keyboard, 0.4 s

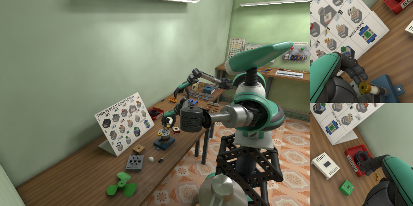R 198 570 1241, 0 100 1, -99 0 12, 88, tips 15 -5 125, 24 98 125, 7 98 126, -10 40 66, -21 39 59. L 69 658 970, -12 98 -14, 86 3 -51, 25, tips 15 -27 124, 24 -67 125, 6 -66 125, -10 -42 61, -22 -41 54. Base. Camera 1578, -2 44 90, 100 4 0

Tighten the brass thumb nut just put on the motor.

L> d1 i6 q47 j7 z2 index 0 -1 0 ring 0 0 3 little 1 2 4
